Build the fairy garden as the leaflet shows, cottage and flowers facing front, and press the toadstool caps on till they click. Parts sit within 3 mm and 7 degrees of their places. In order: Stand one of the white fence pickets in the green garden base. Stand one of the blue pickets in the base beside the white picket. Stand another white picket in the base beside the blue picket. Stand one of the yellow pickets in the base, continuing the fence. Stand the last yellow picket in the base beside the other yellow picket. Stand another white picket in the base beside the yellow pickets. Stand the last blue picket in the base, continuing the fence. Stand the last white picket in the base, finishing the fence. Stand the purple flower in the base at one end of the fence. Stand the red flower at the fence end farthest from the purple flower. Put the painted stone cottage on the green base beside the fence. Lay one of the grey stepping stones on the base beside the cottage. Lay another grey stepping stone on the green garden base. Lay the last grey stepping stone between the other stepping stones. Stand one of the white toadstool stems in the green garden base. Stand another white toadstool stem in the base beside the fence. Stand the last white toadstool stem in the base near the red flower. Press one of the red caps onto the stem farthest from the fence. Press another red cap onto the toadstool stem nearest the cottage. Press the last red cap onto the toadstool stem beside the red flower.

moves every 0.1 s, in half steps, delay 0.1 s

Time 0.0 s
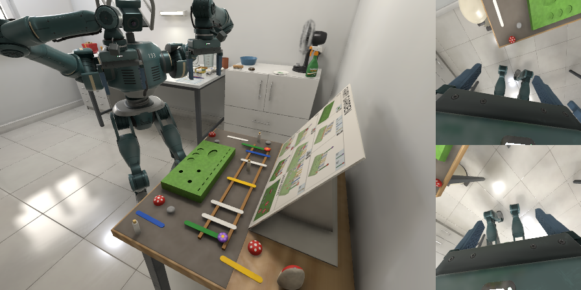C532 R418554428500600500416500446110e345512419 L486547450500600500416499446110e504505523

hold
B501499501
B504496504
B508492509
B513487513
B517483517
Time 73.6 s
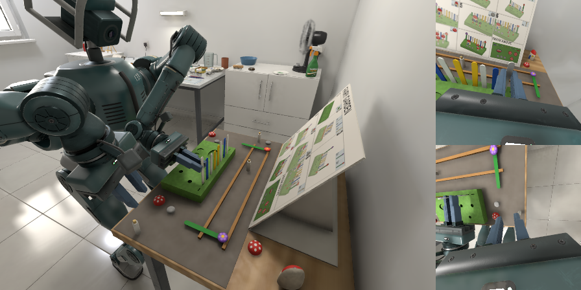C532 R458575323520596518471523407024e374530295 L488583357587526457456500410011e477516420

L500508500
L500512500
L500512500
L500512500e511518498
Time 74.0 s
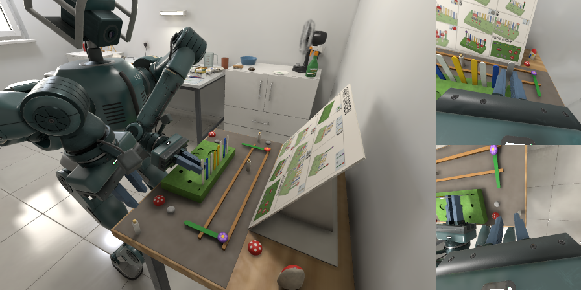C532 R458575323520596518471523407024e374530295 L488585357587526458456500410011e477517419

L500512500e517524500
L500512500e516522499
L500508500e508514499
L500506500500500500510
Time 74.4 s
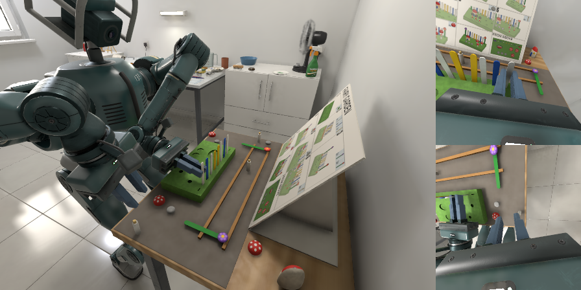C532 R458575323520596518471523407024e374530295 L488587357587526457456500410011e480521419

L500502500500500500505
L500500500
hold
hold
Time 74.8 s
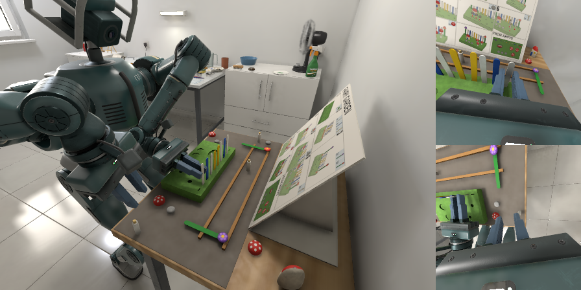C532 R458575323520596518471523407024e374530295 L488588357587526458456500410016e480522418

hold
hold
R511506498499500504500 L499500502
R526512499499502509500 L496498502
R547524499498504516500 L492492504
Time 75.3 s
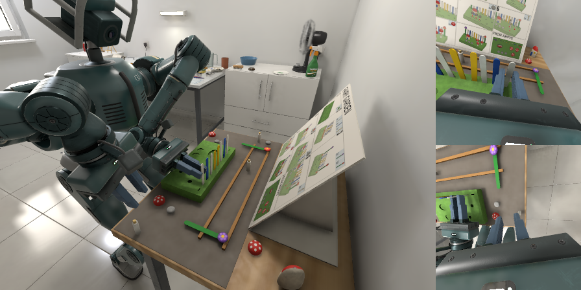C532 R458576323519597518471523407024e375530296 L488588357587526457456500410016e480522418

R566532498498504523500 L489486505
R581540494496506529500 L495474514500502503500
R586542493495506531500e640478538 L504464525504502508508
R588542497495506531500 L518466550508504520500
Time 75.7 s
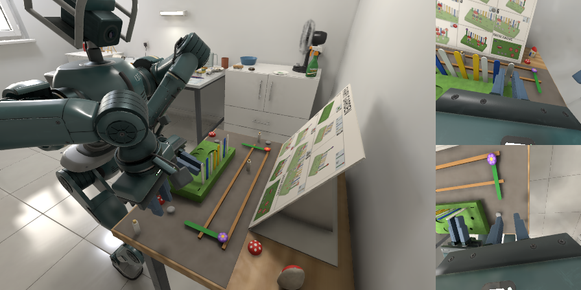C532 R472582322503599516464516408024e397524299 L487585358586527457455500410016e480519420

R586540497494506530500 L529476572511508530500
R574540496494506525500 L538486588512510535500
R558536497496504519500 L538494595515510538500
R536528498497502510500 L539498601515510540500
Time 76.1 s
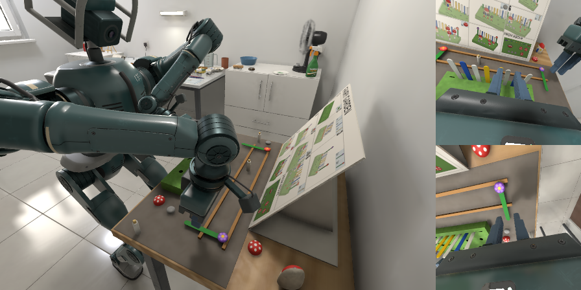C532 R489591322481597512458503409024e425526311 L492579373577546455451497413024e492511443

R516518499499502504500 L541498608516510543500
L540496607517508542500
L537496603515508540500
R500500500498500499500 L537496603515508540500
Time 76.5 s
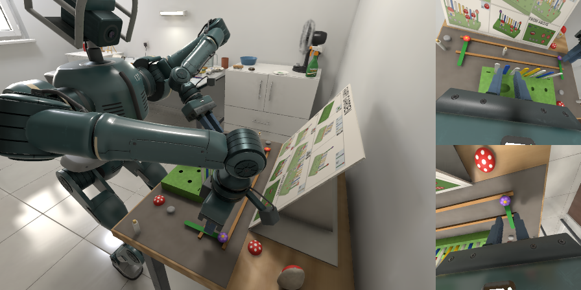C532 R494596321476596512457500410024e433531315 L500578395555572457447490416024e498512483

L538494608517510542500
L538494613518510544500
L536494609519510543500
L533492602517510539500e473540555
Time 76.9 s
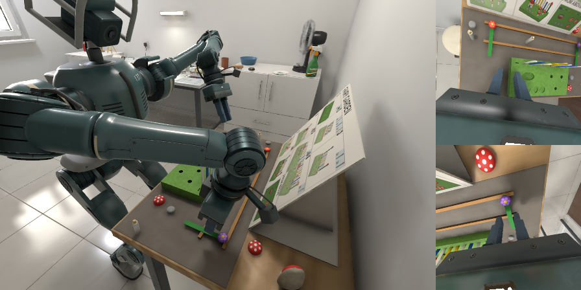C532 R494596322476597511457500410024e433530315 L507577418526589462445482419024e492525514

L528494589516508533500
L521496564513506524500
L513498541508504516500
L506500519
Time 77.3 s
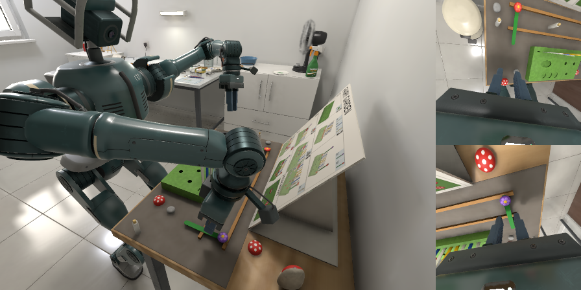C532 R494595321476597511457500410024e433530315 L513575436501595469445475420024e487532524

L503500507503500502500
hold
hold
R500510500
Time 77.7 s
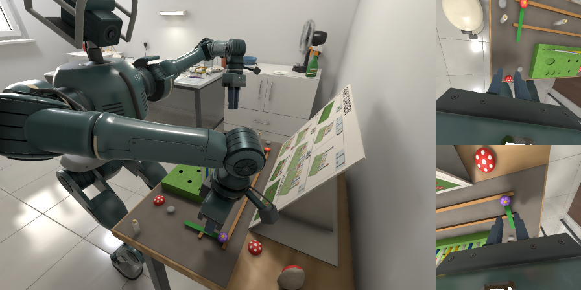C532 R494596321476597511457500410024e433530315 L514575439498596471445475420024e487533524

R500522500
R498534499e501526491
R498536499
R500528500
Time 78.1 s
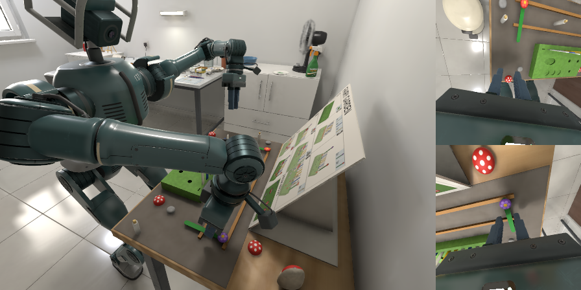C532 R494600321476597511457500410024e433533314 L514575439498596472445475420024e487533524

R500518500500500500500
hold
hold
R500500500500500500476
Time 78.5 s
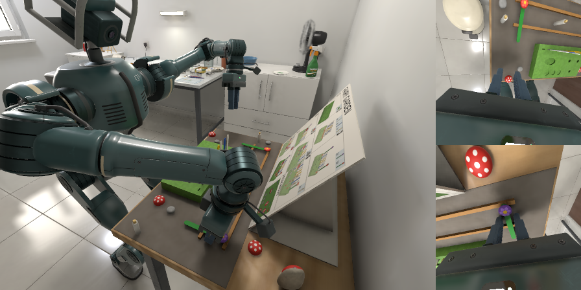C532 R494604321476596511457500410024e434536314 L514575439498596472445475420024e487533524

hold
hold
hold
hold
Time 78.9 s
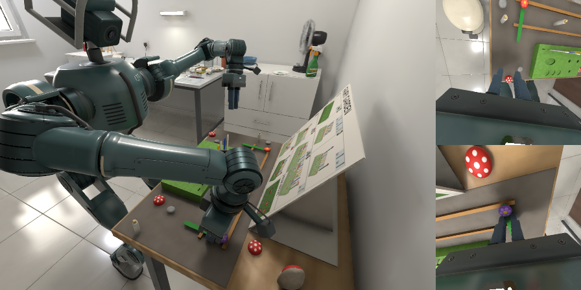C532 R494604321476596511457500410012e434536314 L514575439498596472445475420024e487533524

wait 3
R500490500
R502476501
R504462505500500497500
R508452513496500492500
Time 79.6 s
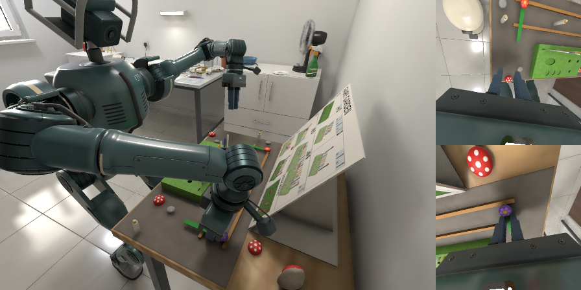C532 R494602321476596511457500410011e433535314 L514575439498596472445475420024e487533524

R517448534489500480500
R530450558483500468500
R542454579478500455500
R548458591474500447500e485436521
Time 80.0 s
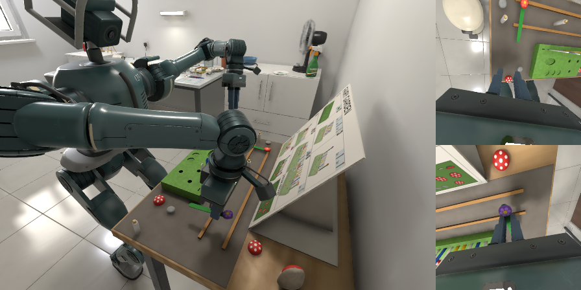C532 R498591329490599504457499410011e430527314 L514575439498596472445475420024e487533524

R550458599472498443500e493432537
R547460600472498446500
R539468597473498449500
R532474596474500450500
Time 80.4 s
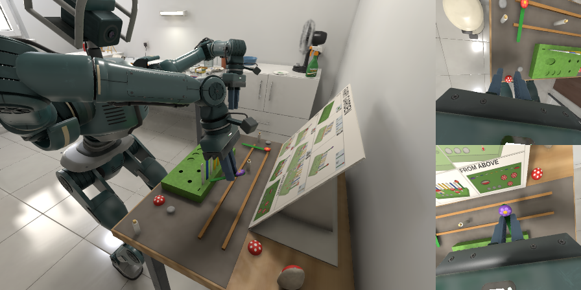C532 R508582350531594484458498409011e429513322 L514575439498596472445475420024e487533524

R521482601474500450500
R514488608474500447500
R511490613474500447500
R509490612474500447500
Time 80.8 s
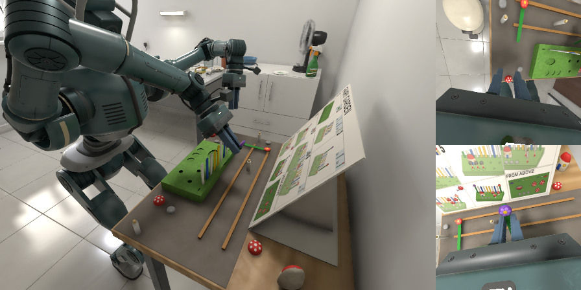C532 R513578372563570468457497410011e434503341 L514575439498596472445475420024e487532524

R504492606474498450500e548520622
R497494594477498457500e552546593
R491500567483500468500e545554554
R487508542491500481500e532546528
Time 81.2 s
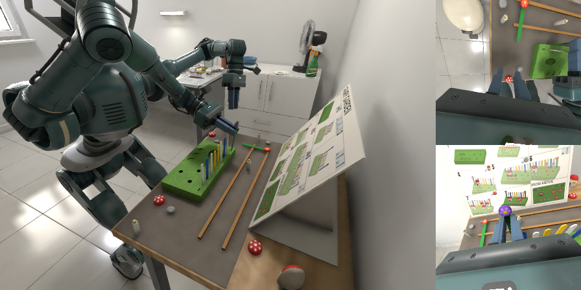C532 R514576395584536458457495410011e444507366 L514575439498596472445475420024e487532524

R485510521497500490500e519532508
R487508505e512520496
Re506510495
R498502499
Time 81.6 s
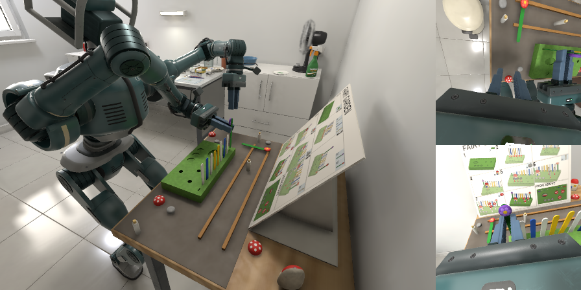C532 R511578401587526457457496410011e449514370 L514575439498596472445475420024e487532524

hold
R500500500
hold
R501502498497500500500e505508496
R501504498e507514493
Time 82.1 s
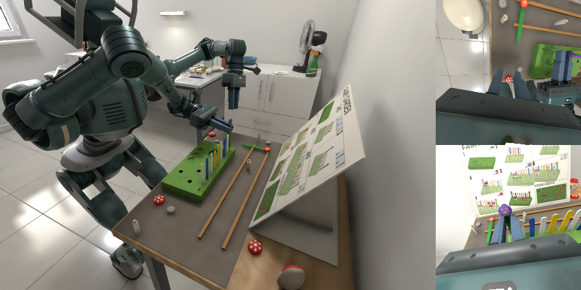C532 R510578401587526457457496410011e450514369 L514575439498596472445475420024e487532524

R500506500e509516491
R500504500e507516490
R498506499e505512496
R498508499e503508500
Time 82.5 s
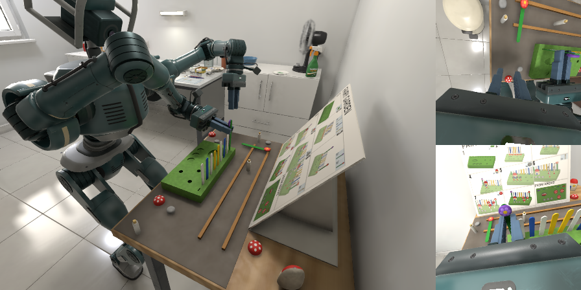C532 R510579401586526457457495410011e451517367 L514575439498596472445475420024e487532524

R500510500
R500510500
R500510500
R500512500
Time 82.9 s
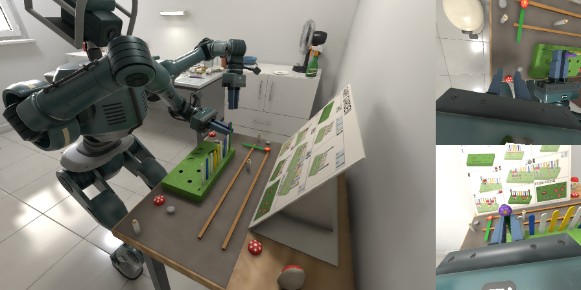C532 R510581400586526457457495410011e452519367 L514575439498596472445475420024e487533524

R501512498
R498512499
R498508499500500503500
R500506500
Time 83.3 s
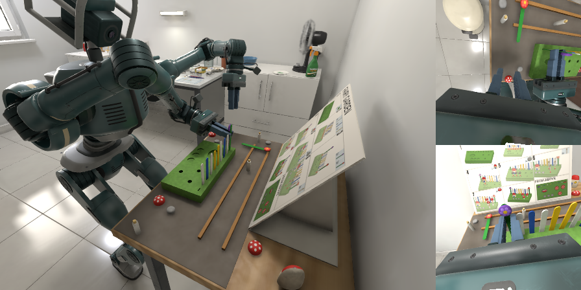C532 R510583400587526457457495410011e453520368 L514575439498596472445475420024e487533524

hold
R500502500500500500510
R500500500500500500505
hold
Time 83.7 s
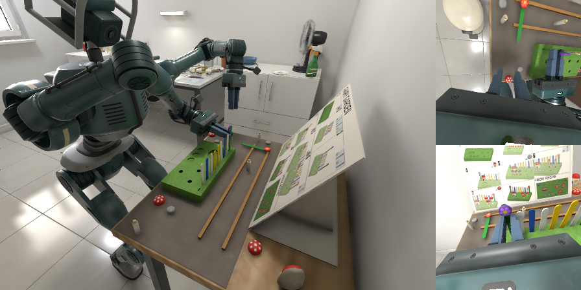C532 R510584400586527457457495410013e453521368 L514575439498596472445475420024e487533524

hold
hold
hold
R496500502
R492500504
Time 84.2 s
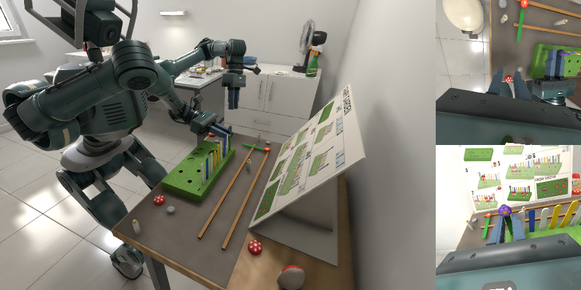C532 R510584400586527457457495410016e453521368 L514575439498596472445475420024e487533524

R484500508
R477498511
R471488514
R467478511500500500508
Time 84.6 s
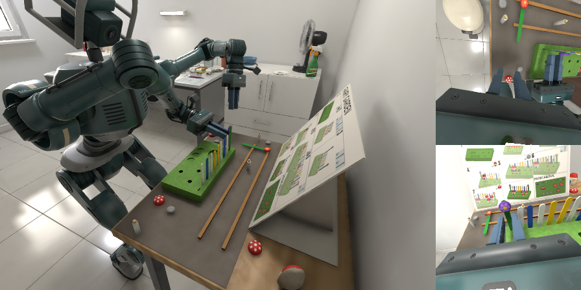C532 R506584402586527457457495410016e453520369 L514575439498596472445475420024e487533524

R470468498504500505500
R472464478507498510500
R465472446513496519500
R458486421519494526500
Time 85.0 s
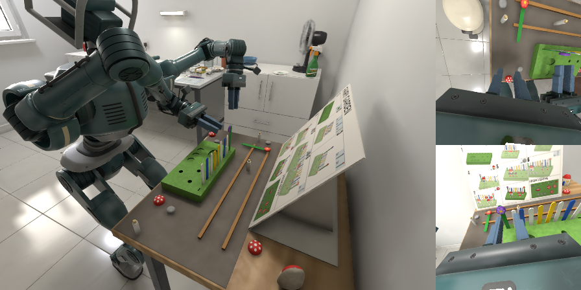C532 R499577400585533459458496409024e450515364 L514575439498596471445475420024e487533524

R454496406522492531500
R447502401524490535500
R444504396526490536500
R442502392528492537500
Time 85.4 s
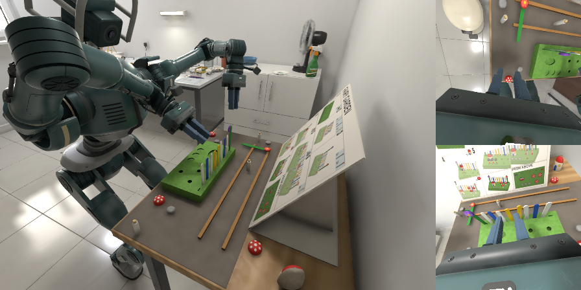C532 R489576379576559473465502406024e436510333 L514575439498596471445475420024e487533524

R443500393526492536500
R444500396524492535500
R443500398523492536500
R443498398523492536500
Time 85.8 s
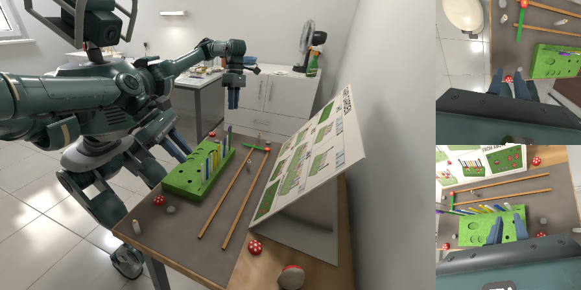C532 R476577356558581491469511406024e405519304 L514575439498596471445475420024e487533524

R443498401523492536500
R441498399523492536500e414544483
R444498406520492534500
R451496416518494530500
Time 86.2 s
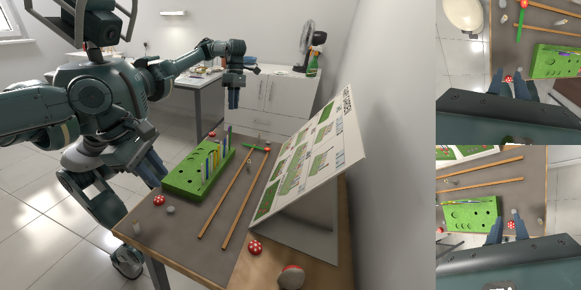C532 R464576335535593509471520406024e381531295 L514575439498596471445475420024e487533524

R464498440513496524500
R478500462506498516500
R488500482501498508500
L503502500
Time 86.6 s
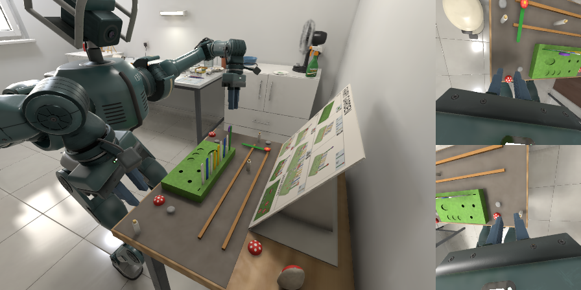C532 R458576324521596518471524407024e375535294 L514575439498596472445475420024e487532524

L509506491504500501500
L516512482509498504500
R501502498 L531522463516496509500
L545532446521496512500e551462404
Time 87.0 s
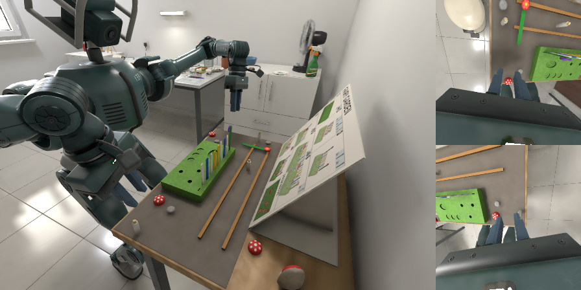C532 R457575323520596518471524407024e375536294 L516577436496597476447478418024e489531520

L554540435525496513500e554464379
L555540433527496514500
L556540435527496514500
L556540435528496512500
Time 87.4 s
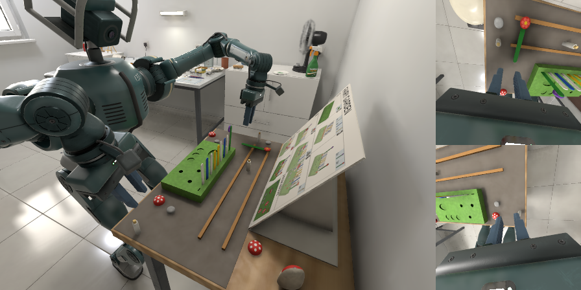C532 R457576323520596518471524407024e375536294 L528585423485599495451488414024e501524496

L549540442525496510500
L539536452519496508500
L525526471512498504500
L512518486
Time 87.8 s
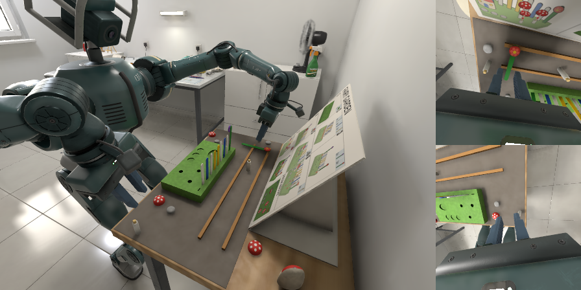C532 R457576323520596518471524407024e375536294 L538593411477597510454499411024e507530468

hold
L502502501500498500500
hold
L500500500500500500500
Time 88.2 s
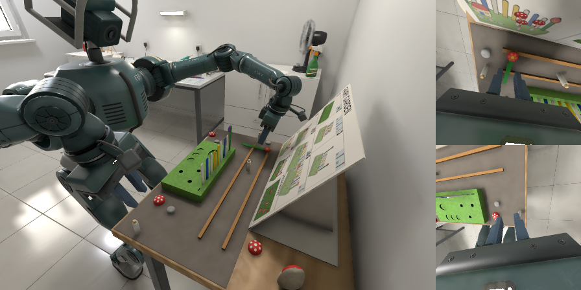C532 R457576323520596518471524407024e375536294 L539595410477597512455500411024e507532464

L500502500
L498510499
L498522499
L497532500
L499536502e503510500
